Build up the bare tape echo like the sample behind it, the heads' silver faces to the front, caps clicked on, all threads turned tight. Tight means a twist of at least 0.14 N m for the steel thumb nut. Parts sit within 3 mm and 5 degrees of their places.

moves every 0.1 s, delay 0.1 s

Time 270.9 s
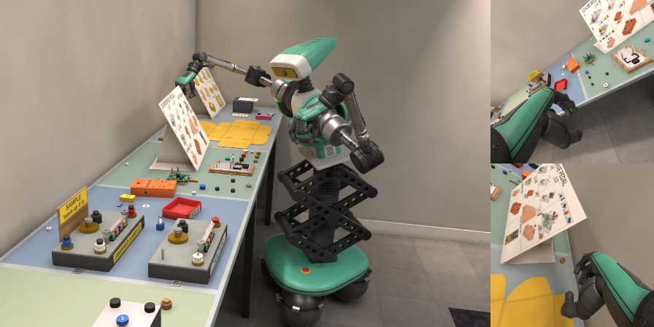C519 R435618827501600501436502423022t517521607i516573608m506543574r490540566l478539560e519594885 L557607633500600500600500502032t515477624i524430626m506430625r490459566l479461560e618626658

R460527457499488501500
R464533462500489502500
R471540470500491502500
R477544477500492501500
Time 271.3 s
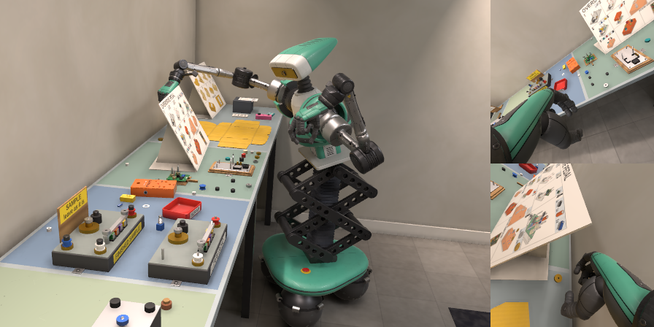C519 R419628809501600500450501413022t517521607i516573608m506543574r490540566l478539560e503595865 L557607633500600500600500502032t515477624i524430626m506430625r490459566l479461560e618626658

R484546485500494501500
R490544490500495501500e492518481
R495537495500497501500e496514491
R498528498
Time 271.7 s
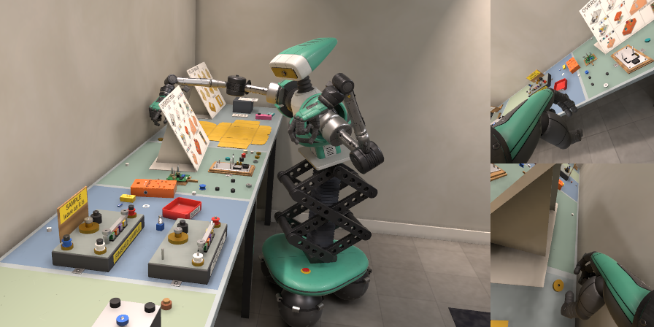C519 R411646802501600500459501409022t517521607i516573608m506543574r490540566l478539560e497603853 L557607633500600500600500502032t515477624i524430626m506430625r490459566l479461560e618626658

R499518500
R499509500
hold
hold
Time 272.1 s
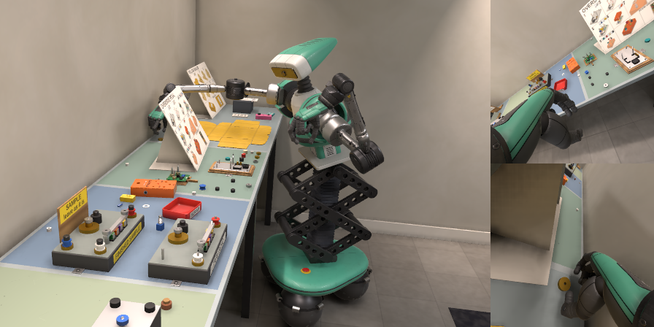C519 R411655801500600500460500408022t517521607i516573608m506543574r490540566l478539560e496607851 L557607633500600500600500502032t515477624i524430626m506430625r490459566l479461560e618626658

hold
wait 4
R501509500
R501518499
R501523499
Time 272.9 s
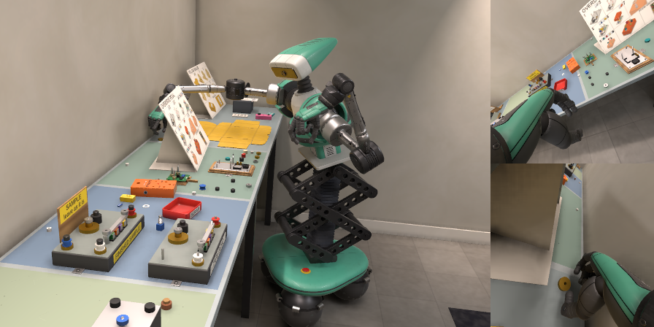C519 R411656801500600500460500408022t517521607i516573608m506543574r490540566l478539560e496607852 L557607633500600500600500502032t515477624i524430626m506430625r490459566l479461560e618626658

R500518499
R500511500
hold
hold
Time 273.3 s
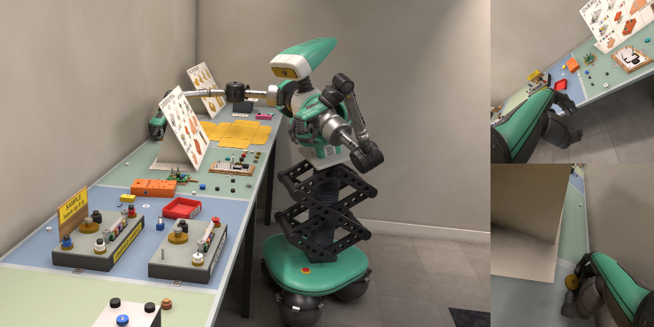C519 R411663801500600500460500408022t517521607i517573607m506543574r490540566l478539560e496610851 L557607633500600500600500502032t515477624i524430626m506430625r490459566l479461560e618626658

hold
Rt500503500i500498501
Rt501505500i501496501
hold
Ri501495501
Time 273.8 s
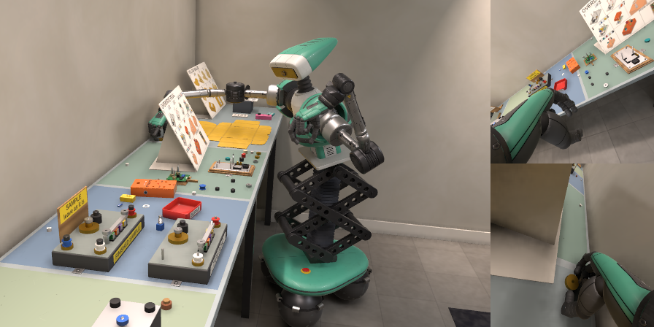C519 R411663801500600500460500408019t517523607i517572607m506543574r490540566l478539560e496611851 L557607633500600500600500502032t515477624i524430626m506430625r490459566l479461560e618626658

Ri500495501
Rt500501500
Rt500498500i499500500
Rt500500499i500499499r500500499l501500499
